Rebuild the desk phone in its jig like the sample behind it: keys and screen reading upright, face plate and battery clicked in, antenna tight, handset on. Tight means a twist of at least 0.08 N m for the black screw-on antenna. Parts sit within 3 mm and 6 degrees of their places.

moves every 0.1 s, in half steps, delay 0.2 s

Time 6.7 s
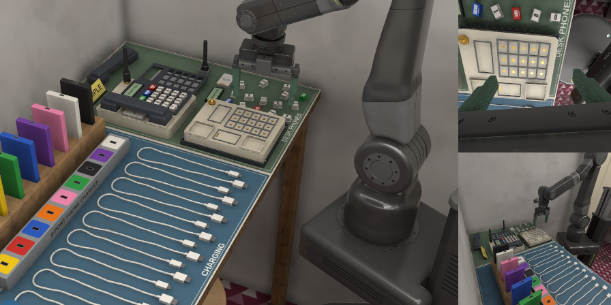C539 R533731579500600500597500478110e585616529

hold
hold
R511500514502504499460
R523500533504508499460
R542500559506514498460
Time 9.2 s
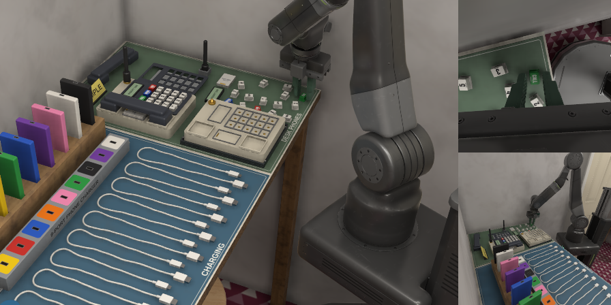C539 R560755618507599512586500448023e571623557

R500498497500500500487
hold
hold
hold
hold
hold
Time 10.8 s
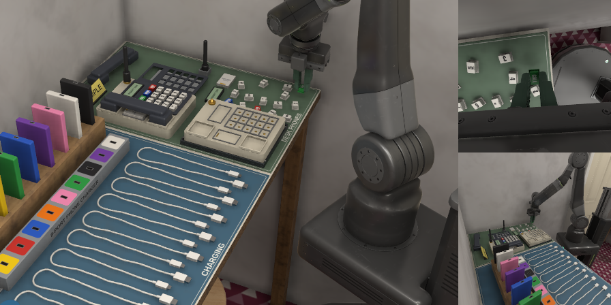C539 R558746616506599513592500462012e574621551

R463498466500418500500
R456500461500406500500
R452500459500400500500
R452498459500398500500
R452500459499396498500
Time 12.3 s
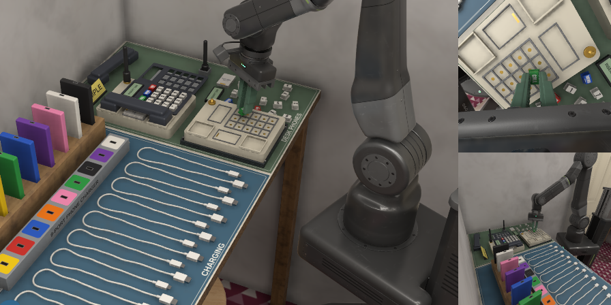C539 R522743585490599492436500577012e571619540

R478498482500452500500
R486498488500468500500
R494500492500482500500
R499500496
R500498497498498501500
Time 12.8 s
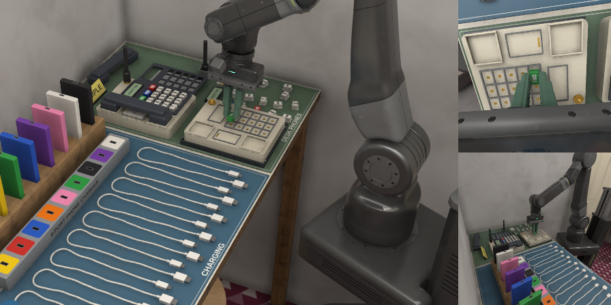C539 R516743580495599488408500540012e566620540

hold
hold
R501504502
R501508502
R503512500
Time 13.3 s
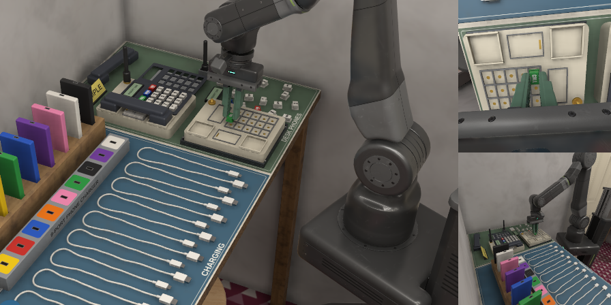C539 R515743579495599487408500538012e566620540

R503514500
R502512499
R502510499500500500507
hold
hold
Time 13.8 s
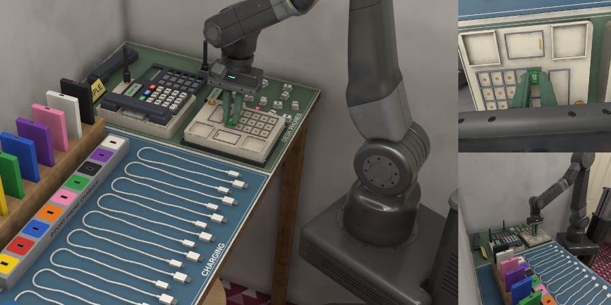C539 R516747579495599487408500538012e564621541

hold
hold
hold
R501488502500500500510
R507480505502500499500
R520484522510500497500
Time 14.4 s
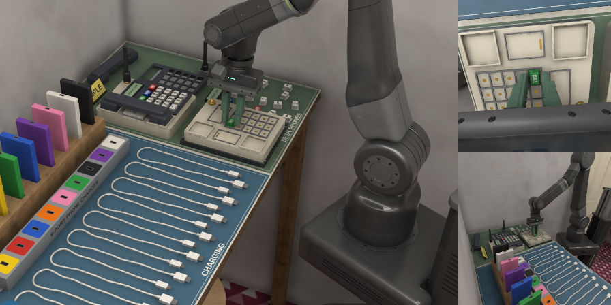C539 R516747579495599487408500538028e563621542

R534492542518498493500
R549496565525496490500
R562500584533496487500
R569500593537496486500
R572500596539496485500
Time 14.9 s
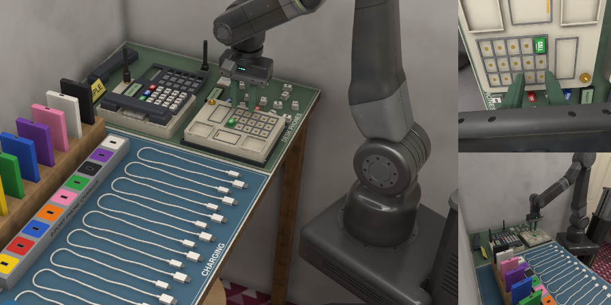C539 R524744591501600502407500537029e567620541

R574500600539496485500
R573500598540496486500
R567504590538496487500
R558510576533496489500
R541518554524496491500
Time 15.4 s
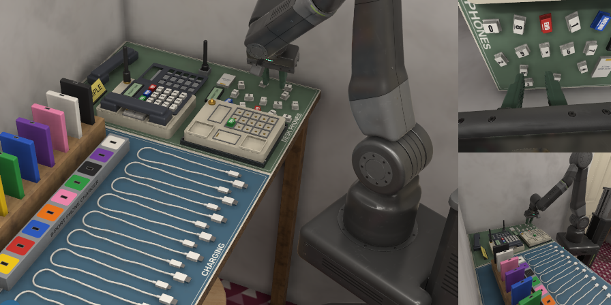C539 R543744617513592536406500533029e569621546

R523524533516498495500
R511518514
hold
hold
hold
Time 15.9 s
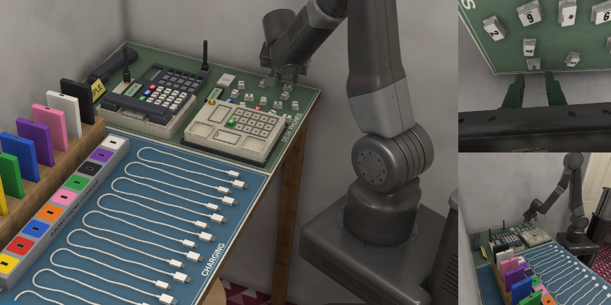C539 R551749628517585550405500532029e567624555

R500508500
R502520499
R502524499
R502522499
R500514497
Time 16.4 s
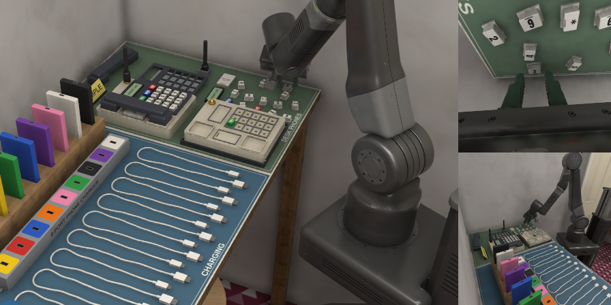C539 R551752628517585550405500532029e566625557

hold
hold
R500498500500500500486
hold
hold
hold
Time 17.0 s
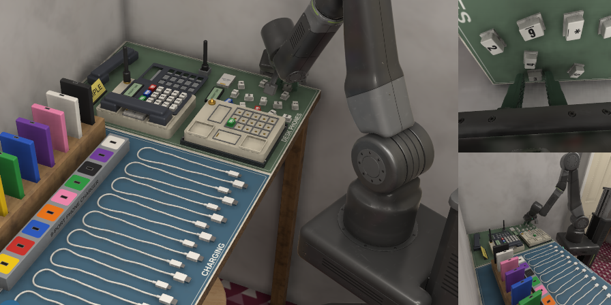C539 R551754628517585550405500532029e565626560

hold
hold
R494480489500512500500
R487458477500528500500
R471444457502552499500
R459446438500576500500
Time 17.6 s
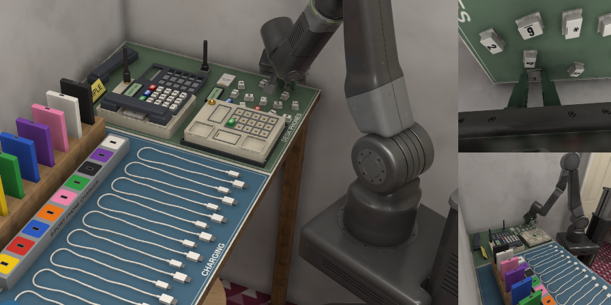C539 R551753627518585550406500535018e564625558

R449466423500592500500
R446488415499602498500
R443498412499606498500
R443498415498604501500
R448498421498598501500
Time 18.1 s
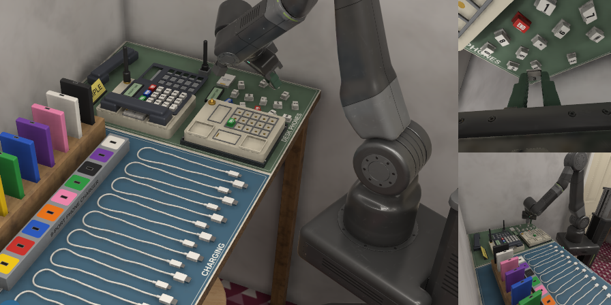C539 R540742611546585526451499587018e555626550

R455500431499588498500
R467500449499564498500
R481498469500540500500
R493500485500520500500
hold
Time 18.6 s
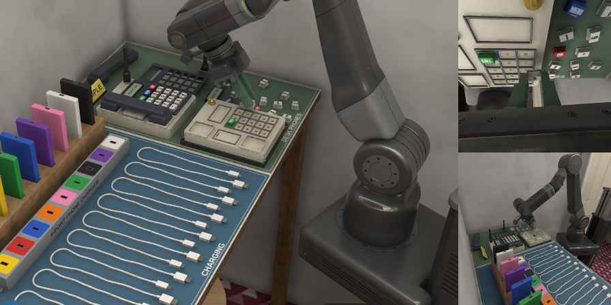C539 R526742591551585484530500595018e546631552

hold
R503498500
hold
hold
R503498500
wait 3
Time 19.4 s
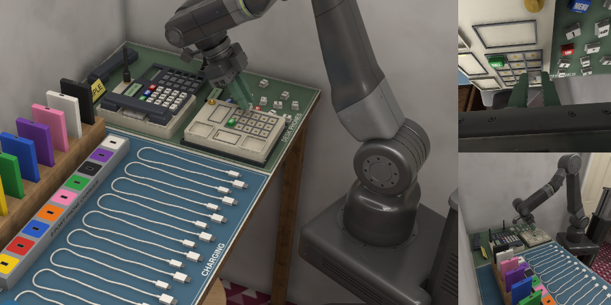C539 R525742590549585480538500592018e545631553

R503502500
R502508499500502500500
R502512499
R502514499
R502512499
R502510499501502502507
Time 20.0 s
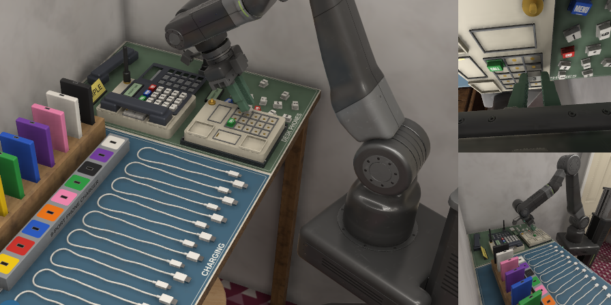C539 R525744590549585479539500592018e544632554

hold
R502500499500500500500
hold
hold
hold
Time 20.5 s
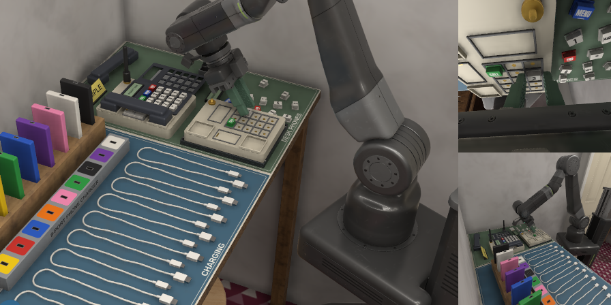C539 R525746590549585479539500592025e543632554

R503492500505500509500
R503484500508502519497
R505474506516510533500
R507470518522522544500
R512464534528542544500
R515466552530562540500
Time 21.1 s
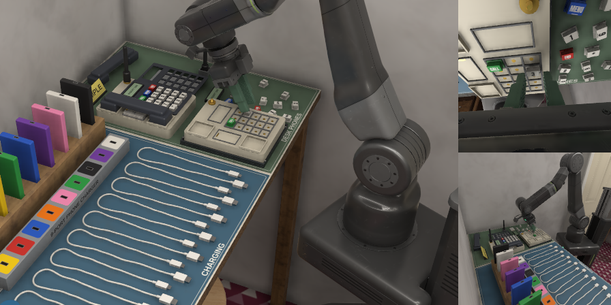C539 R526743590536592484542499591025e552627550

R518474565526578530500
R520482573519590518500
R521492578511596507500
R521498578503596500500
R521506578502596499500
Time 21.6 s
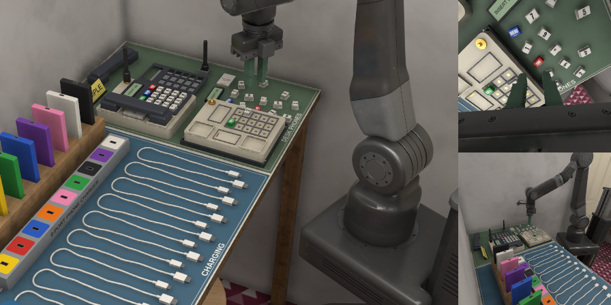C539 R530736605500600499587501549022e570620545

R520516576506594498500
R518538568512586496500
R516556556516572495500
R513556538515550493500
R506544521512530493500
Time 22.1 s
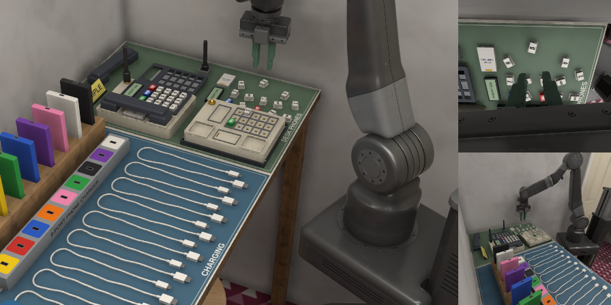C539 R535740626502600503594500465022e566625558

R502524509509514495500
hold
hold
hold
hold
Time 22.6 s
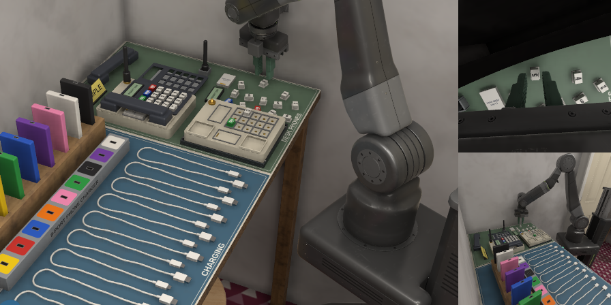C539 R536750632508599511581500441022e560629564

hold
R500500497
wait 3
R500508497
R502518499
R502524499
R502522499
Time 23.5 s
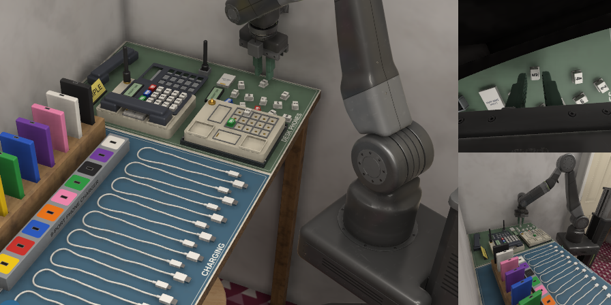C539 R536750632508599512581500441022e560629564

R500512497
hold
hold
R502498499500500500488
hold
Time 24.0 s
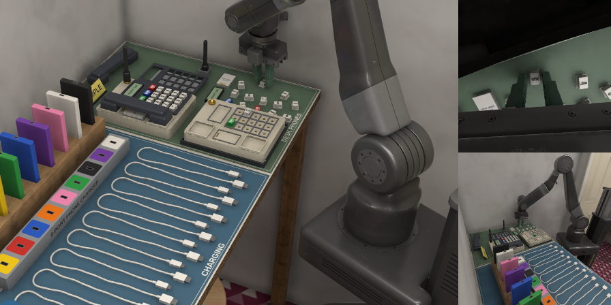C539 R536755632508599511581500441022e558631567

hold
hold
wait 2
R498478478500498500500
R494456457500494500500
R486436422500490500500
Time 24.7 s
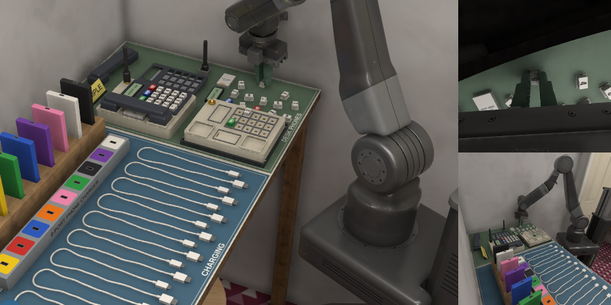C539 R536755632508599511581500441012e558631567

R481434392500486500500
R479450374500484500500
R477474368500482500500
R476492371500482500500
R479502381497484500500
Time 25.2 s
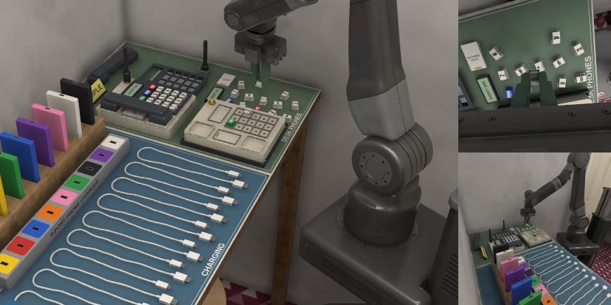C539 R532741609507599513586500450012e568621546

R483512411497488500500
R490520442498492501500
R496516473
hold
hold
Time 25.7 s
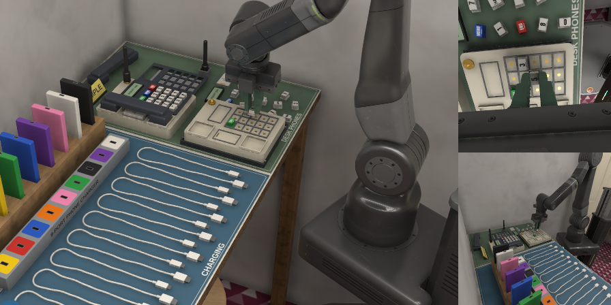C539 R528742582506599514592500461012e573618533

R500500500
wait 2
R500500500
hold
R500500500
R500500500
hold
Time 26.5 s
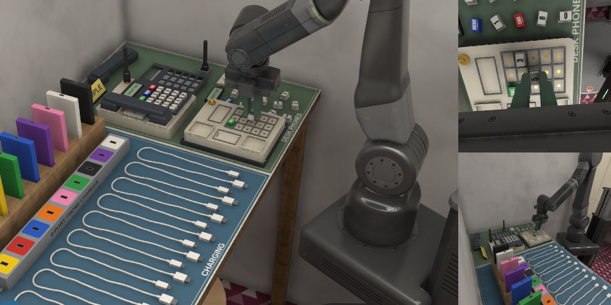C539 R527743582505599513592500462012e573618533

hold
R500502500
R500508500
R502512499
R502514499
R500514500
R500510500500500500507
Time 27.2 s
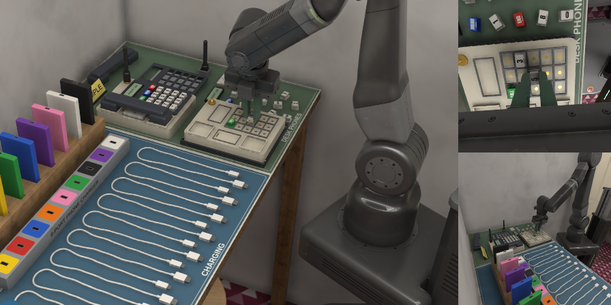C539 R527745582505599513592500462012e571618534

hold
hold
hold
hold
hold
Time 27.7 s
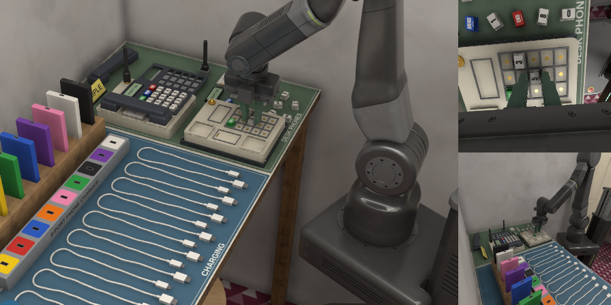C539 R527747582505599513592500461019e570619535

R505486506500500500504
R510474515498502501500
R526474543496504501500
R542482572492506503500
R553492593491510505500
R561500602491510505500
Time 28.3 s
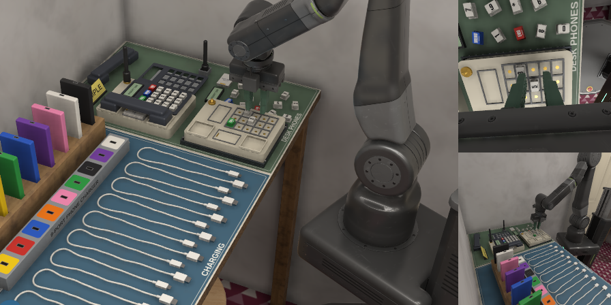C539 R531742588505599511592500460023e573618535

R562516604490510503500
R557530598492510503500
R544536575494508502500
R530534548
R515522522500502500500
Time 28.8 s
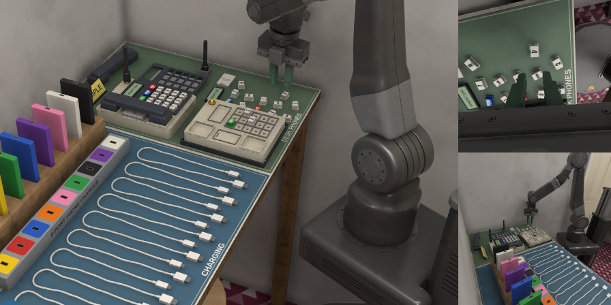C539 R546746615500600501587500451023e571622551

R505508506
hold
hold
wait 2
R500498497
hold
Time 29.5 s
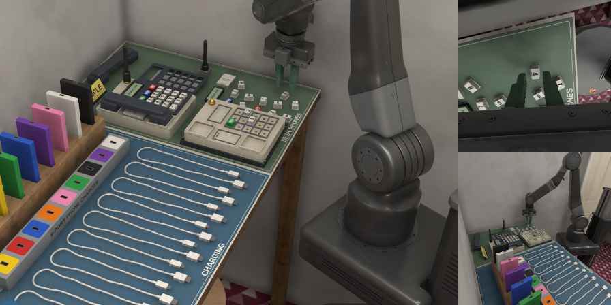C539 R549750619500600500587500450023e569624559

R500498497
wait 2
R502508499
R502518499
R502524499
R500522497
R500512497
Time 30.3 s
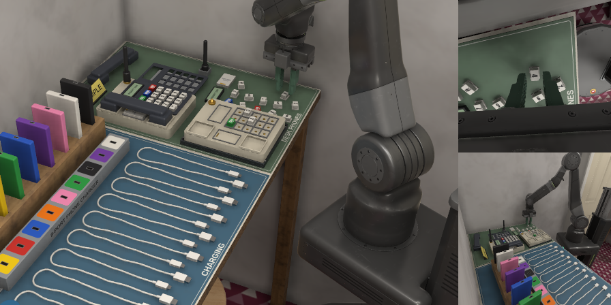C539 R549753619500600500587500450023e569625560

hold
hold
R502500499500500500486
hold
hold
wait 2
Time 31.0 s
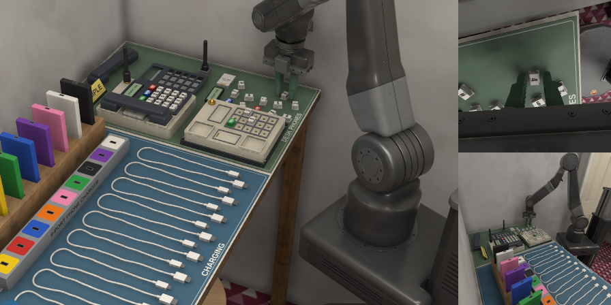C539 R549755619500600500587500450021e567626562

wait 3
R499478496500494500500
R497456492500486500500
R493442485500474500500
R491440479500460500500
R487458474500446500500
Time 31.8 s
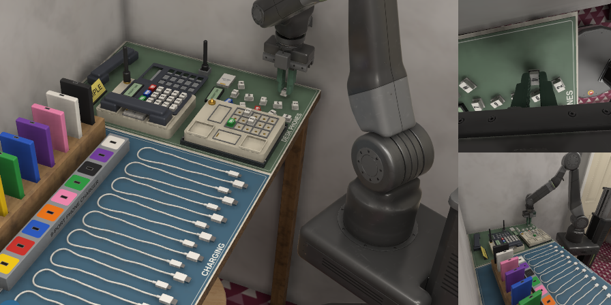C539 R548751618500600500589500454012e569624559

R482480468500434500500
R479494461500418500500
R478498456500406500500
R474500454500400500500
R474500452500398500500
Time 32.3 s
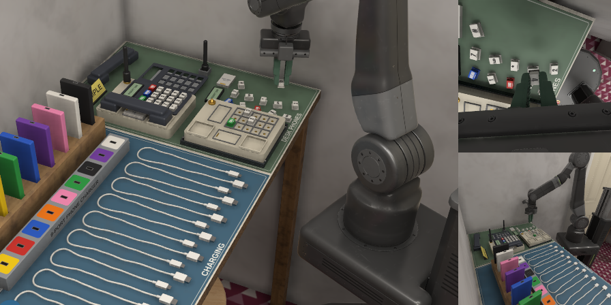C539 R544742611500600501600500508012e573621549

R474500452500398500500
R474500452499398498500
R473500453499396498500
R474500452498396501500
R474498452498398501500
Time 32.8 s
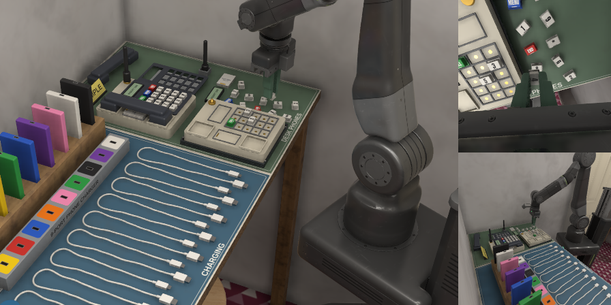C539 R537742598500600501551499586012e573619542

R475498453500398500500
R475500453500398500500
R475500456500402500500
R478500459500414500500
R483500465498426501500
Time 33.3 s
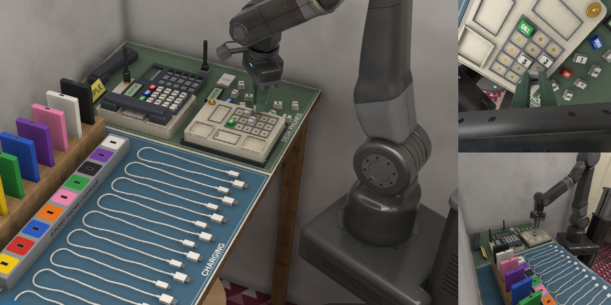C539 R530742585500600501458499591012e574618536

R486498473498440501500
R488500479500454500500
R492506486500468500500
R495510491500480500500
hold
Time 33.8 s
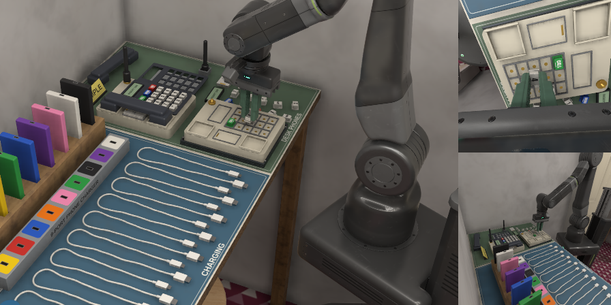C539 R525742576500600501412500547012e575618533

hold
hold
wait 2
R501500502
hold
hold
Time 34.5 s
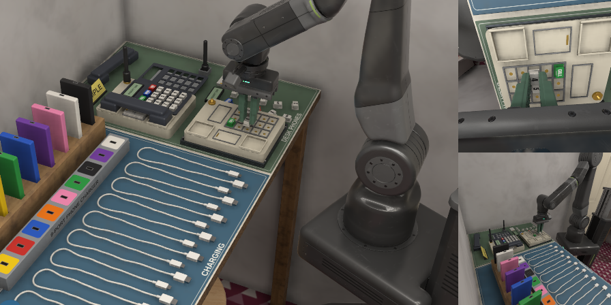C539 R525743575500600501408500539012e574618533

hold
R500504500
R501508502
R503512500499498498500
R502514499
R500514500
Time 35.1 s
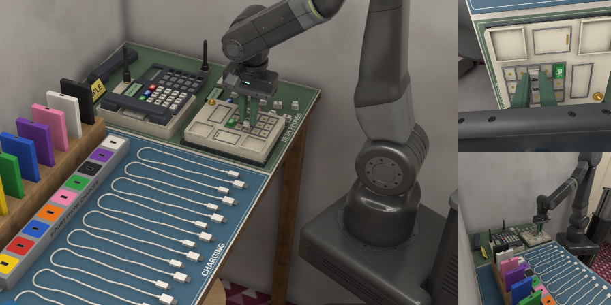C539 R525744576500600501408500539012e573618534

R500510500498500501507
R502504499
hold
hold
hold
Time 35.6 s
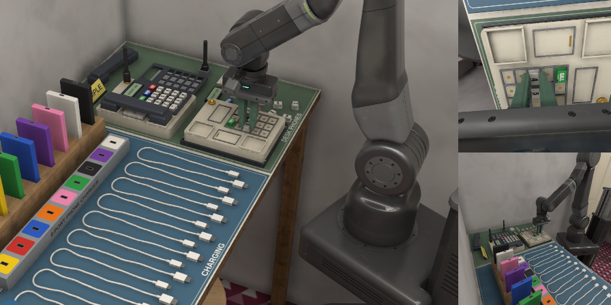C539 R525747576500600499407500538012e570619535

hold
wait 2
R501484502500502500507
R501466507500508500500
R498454527500528500500
R497452548500550500500
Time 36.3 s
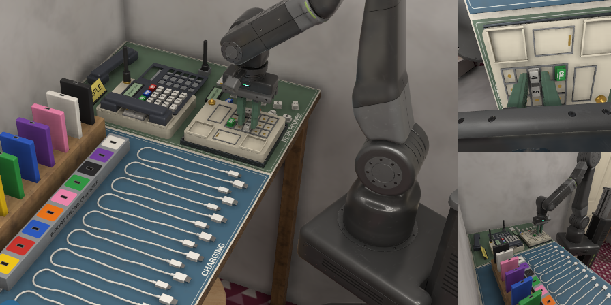C539 R525745576500600499408500539020e571619535

R497468567500570500500
R497486579500584500500
R494504586502590499500
R495518583502588499500
R496538569502574499500
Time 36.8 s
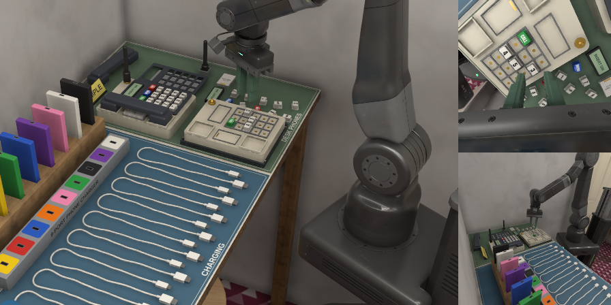C539 R524737592500600499446501584026e572619538

R498554552502556499500
R500552528500534500500
R500540510501514502500
R501522502
hold
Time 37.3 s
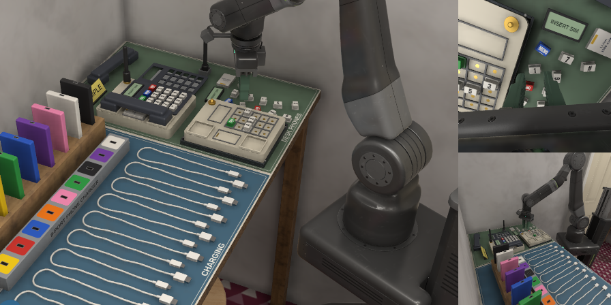C539 R523748607500600499496501600026e561624552

hold
hold
R500498497
hold
R502498496
hold
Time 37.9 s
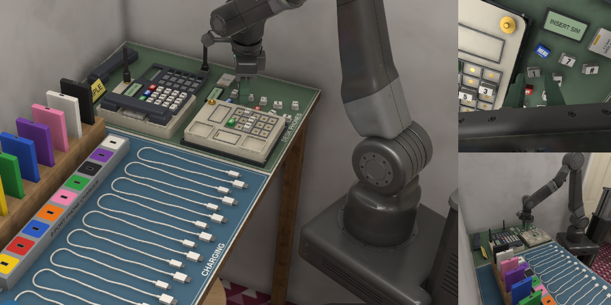C539 R523750607500600500496500600026e559625553

R500498497
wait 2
R502508499
R502518499
R502522499
R502522499
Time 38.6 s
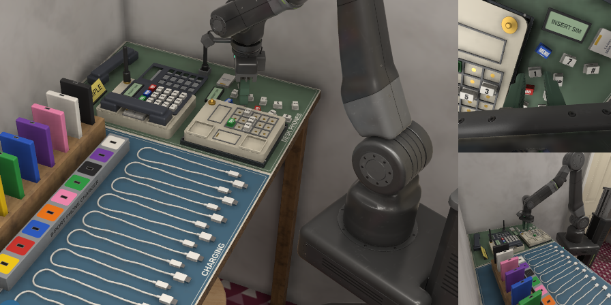C539 R523751606500600500496500600026e559625553

hold
R502504499
hold
R502498499500500500489
hold
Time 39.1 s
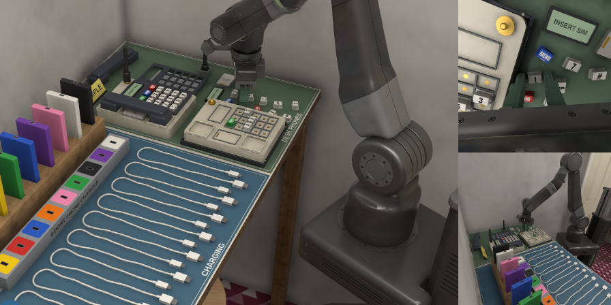C539 R523755606500600500496500600026e557627555

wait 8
R500500500
hold
hold
R502500499
hold
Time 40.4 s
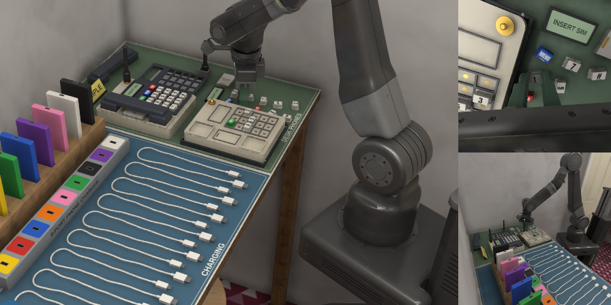C539 R523755606500600500496500600018e557627555

R502498499
R502482499
R500462497
R500442487500506500500
R499436473500512500500
R496448444500524500500
R492470417500536500500
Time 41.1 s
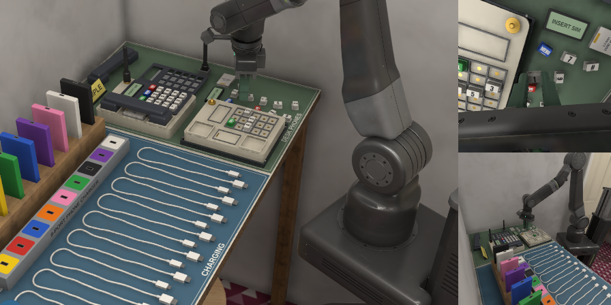C539 R523746605500600500499500600018e561624551

R491488402500540500500
R493498404498540501500
R495510423497534500500
R496520447497524500500
R497516474
